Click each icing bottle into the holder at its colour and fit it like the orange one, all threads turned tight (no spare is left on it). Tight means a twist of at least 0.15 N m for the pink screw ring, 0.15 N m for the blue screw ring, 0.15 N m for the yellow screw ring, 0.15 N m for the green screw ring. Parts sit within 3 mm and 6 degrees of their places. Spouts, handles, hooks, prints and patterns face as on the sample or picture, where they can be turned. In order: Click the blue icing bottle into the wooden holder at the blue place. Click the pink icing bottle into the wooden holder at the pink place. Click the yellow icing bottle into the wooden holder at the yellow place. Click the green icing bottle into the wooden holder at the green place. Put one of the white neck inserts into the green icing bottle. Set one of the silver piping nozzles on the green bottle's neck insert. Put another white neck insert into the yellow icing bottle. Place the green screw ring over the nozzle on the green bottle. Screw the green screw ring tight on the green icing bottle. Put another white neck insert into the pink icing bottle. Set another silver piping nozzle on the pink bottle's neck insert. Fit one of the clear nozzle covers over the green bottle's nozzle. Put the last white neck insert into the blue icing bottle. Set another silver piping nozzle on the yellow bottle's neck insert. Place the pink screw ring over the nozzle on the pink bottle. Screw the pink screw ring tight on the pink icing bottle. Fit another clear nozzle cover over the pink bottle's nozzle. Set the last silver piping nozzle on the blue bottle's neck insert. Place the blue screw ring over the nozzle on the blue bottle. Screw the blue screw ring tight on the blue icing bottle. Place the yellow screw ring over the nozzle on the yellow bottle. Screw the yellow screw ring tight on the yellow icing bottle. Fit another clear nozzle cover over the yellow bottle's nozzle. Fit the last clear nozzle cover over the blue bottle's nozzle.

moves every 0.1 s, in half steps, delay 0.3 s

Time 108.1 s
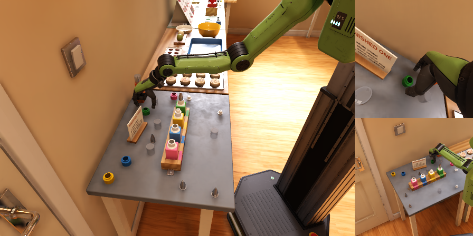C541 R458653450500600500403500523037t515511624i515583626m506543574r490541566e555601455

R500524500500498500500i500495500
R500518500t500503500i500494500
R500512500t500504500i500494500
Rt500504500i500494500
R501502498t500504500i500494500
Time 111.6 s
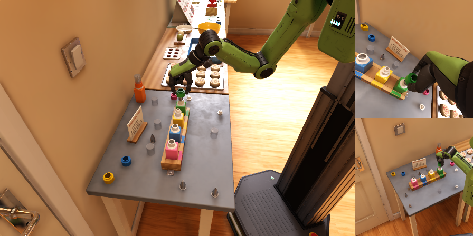C541 R497629438500600500401500514018t515523624i516566625m506544563r490543556e582614461

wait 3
R500502500
R498506499
R498508499499500502500
R500510500
R502510501500498500500t503519495i502484495m500501500
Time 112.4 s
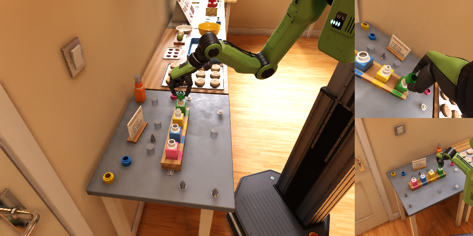C541 R497630438500600500401500514018t515523624i516566625m506544563r490543556e583614461

R500508500
R498508499
R500510500
R500510500
R502512501500498500500t502517496i502483495
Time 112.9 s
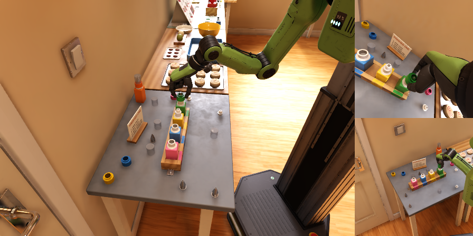C541 R497633438500600500401500514018t516523624i515567625m506545563r490543556e584614461

R500514500
R498500499500500500500
R499500502
hold
hold
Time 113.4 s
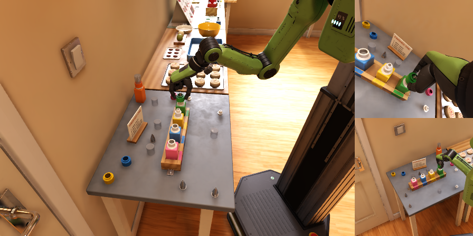C541 R497634438499600500401499513017t515524624i515567625m506545563r490543556e584614461

hold
hold
R502500501502500496500
R502498501
Rt500517496i503482495
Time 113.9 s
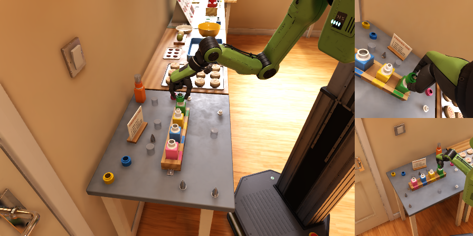C541 R497633438499600500401499513018t516523624i515567625m506545563r490543556e585614461

R500498500500502500500
hold
R500498500500500500500
hold
hold
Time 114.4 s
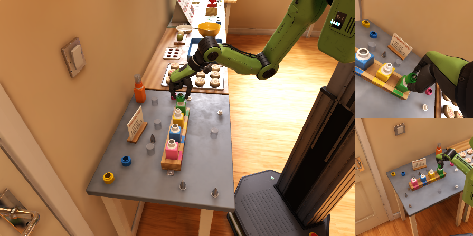C541 R497633438501600500401501514018t515523624i515567625m506545563r490543556e584614461

hold
R500500500
R500504500
R500508500
R500508500
R500510500
R500514500
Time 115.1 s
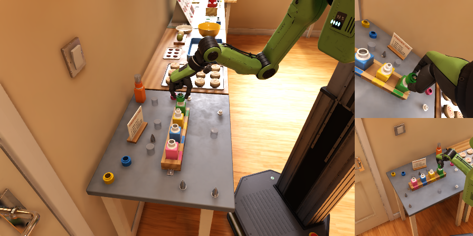C541 R497633438501600500401500513018t514523624i515567625m506545563r490543556e584614461

R500500500
hold
hold
hold
Rt504517496
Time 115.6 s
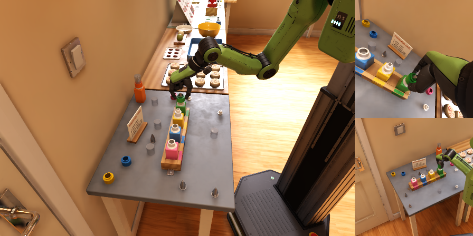C541 R497634438501600500401501513018t514523624i515567625m506545563r490543556e584614461

hold
Rt502514497i502486496
Rt500505499i501495499
R502500501t499500500i500501500
R502502501t499498500i500502500
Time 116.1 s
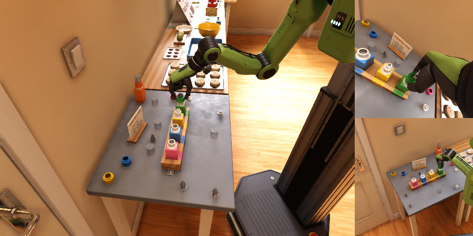C541 R497634438501600500401501513018t515523624i515567625m506545563r490543556e584614461

R500504500499498502500t499497500i500503500
R500506500
R500508500i500503500
R500506500t500501500m500499504r500499503
Ri500502500m500499506r500499505
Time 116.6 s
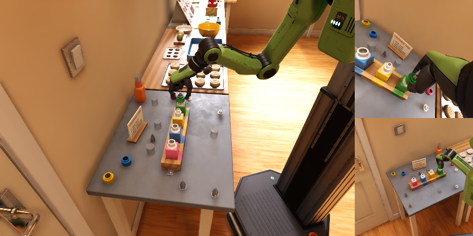C541 R497634438500600500401500513023t514520624i515570626m506545563r490543556e584614461

Rt501501500m500500506r500499505
Rm500499505r500499505
Rt501503500i500496500m500499506r500499506
Rt501505500i500494500r500499504
Rt500499500i500494500
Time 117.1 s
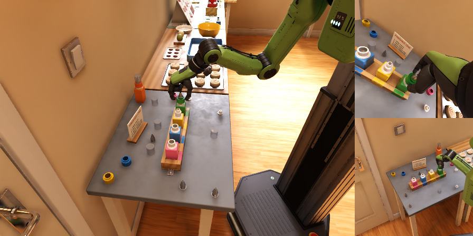C541 R497635438500600500401500513024t514520624i515573626m506544569r490541561e585614461

R500500500t500499500i500494500
Ri500496500
Rt501507499i501493498m500500499
Rt501514498i501488496m500500497r500500497
Rt501519496i502483494
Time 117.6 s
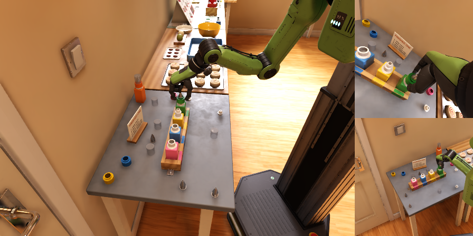C541 R497635438500600500401500513020t515520624i515568626m506543574r490540566e585614461

Rt501517496m500500497r500500497
Rt501518496i503483495m500500497r500500497
Rm500500497
Rm500500497r500500497
hold
Rm500500497r500501497
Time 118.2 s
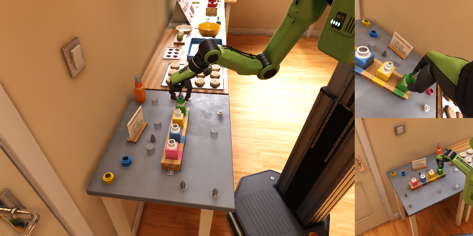C541 R497635438500600500401500513017t515523624i515566625m506543570r490540562e585614461

hold
Rm500500497r500501498
hold
hold
Rm500501499r500501499
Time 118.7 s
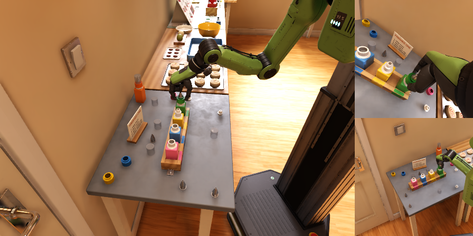C541 R497635438500600500401500513017t515523624i515566625m506543565r490541557e585614461

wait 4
Rt501511498i502489497m500500501r500500501
Rt500497500i500503500m500500502r500499502
Rt498495500i501505500m500500503r500499503
Rt493497500i506503500m500500503
Rt487502500i513498500r500500502
Rt485506500i515494500m500500502
Rt489508500i510492500r500500501
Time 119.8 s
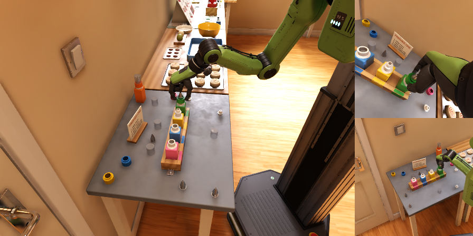C541 R497635438500600500401500513022t515520624i516569625m506544565r490542558e585614461

Rt499510500i502490499r500500501
Rt508515499i494486496m500500501
Rt513517498i491483494r500500501
Rt515512499i492486495m500500501
hold
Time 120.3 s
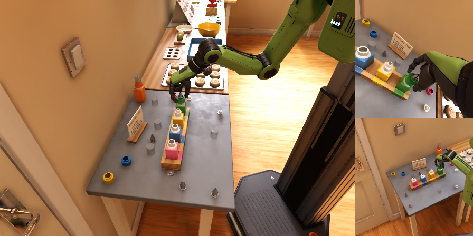C541 R497635438500600500401500513009t499528625i532560625m506544568r490542560e585614461

Rt515512498i491486494r500500501
Rt515513497i491486494m500500501
Rt515515496i491485494
Rt514517495i492485493
Rt514518495
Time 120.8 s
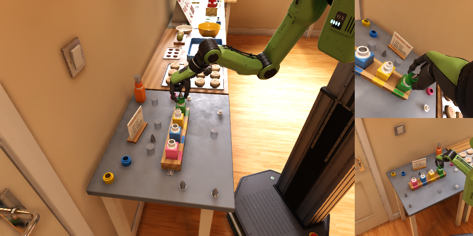C541 R497635438500600500401500513011t502527625i529561625m506544569r490542561e585614461

Ri496483494
Rt510520494
Rt503499499i497501500
Rt501496499i499504500
Rt500496500i499504500
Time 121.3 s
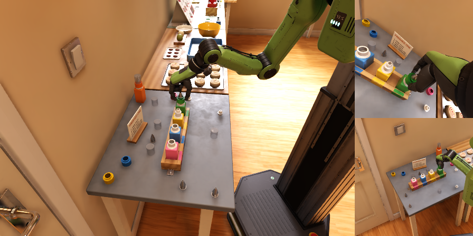C541 R497635438500600500401500513017t514523625i517566625m506544570r490542562e585614461

Rt496497500i504503500
Rt488500500i510500500
Rt483505500i516495500
Rt484508500i514492500
Rt493510500i506491499
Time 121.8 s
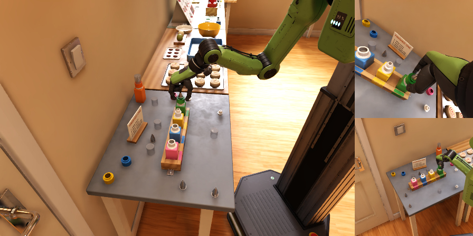C541 R497635438500600500401500513024t516519624i515570625m506544570r490542562e585614461

Rt505513500i497487498
Rt512517498i491484495
Rt516513499i492485495
Ri492486495
Rt515513498
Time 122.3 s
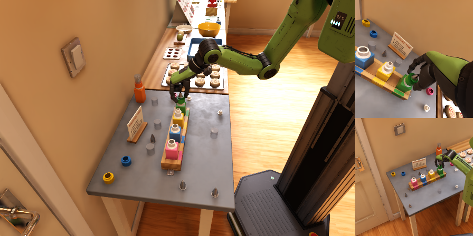C541 R497635438500600500401500513008t498529625i531560625m506544570r490542562e585614461

Rt515514497i492486494
Rt515515496i491485493
Rt515516495
Rt514518495i493484494
Rt512519495i495483494
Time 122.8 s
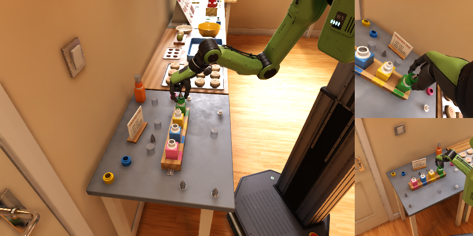C541 R497635438500600500401500513012t503526625i528562626m506544570r490542562e585614461

Rt511520494
Rt503500499i497501500
Rt501498499i499503500
Rt500496500i499505500
Rt498497500i501503500
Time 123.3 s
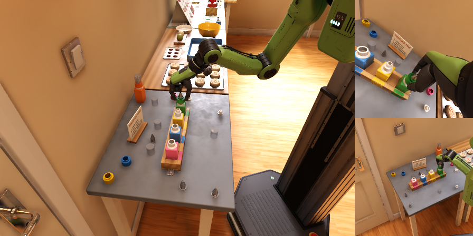C541 R497635438500600500401500513017t516523625i516566625m506544570r490542562e585614461

Rt492499500i508501500
Rt485503500i514497500
Rt483507500i516493500
Rt489508500i510492499
Rt500512500i501489498
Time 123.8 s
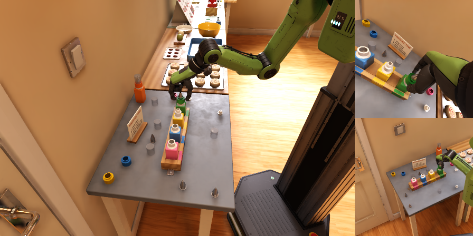C541 R497635438500600500401500513024t511519624i520570626m506544570r490542562e585614461

Rt510516499i493485496
Rt513518498i491483495
Rt515512499i492486495
Rt515512498i492486494
Ri491486494
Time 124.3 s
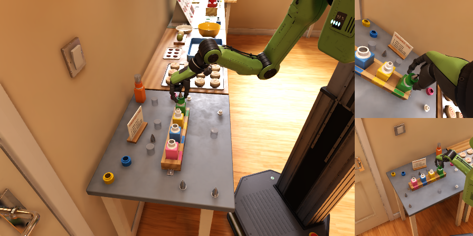C541 R497635438500600500401500513008t500529625i531560625m506544570r490542562e585614461

Rt515514497i491486494
Rt515516496i491485494
Rt514518495i492485494
Rt513519494i493483493
Rt511520494i496482494
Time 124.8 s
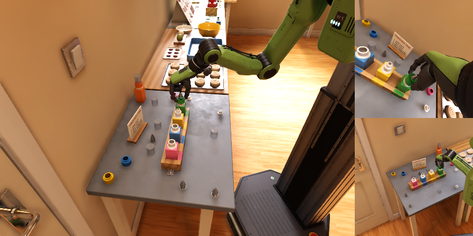C541 R497635438500600500401500513014t506524625i526563626m506544570r490542562e585614461

Ri499482494
Rt501499499i499502500
Rt500496500i499504500
Rt498496500i499504500
Rt493498500i504502500
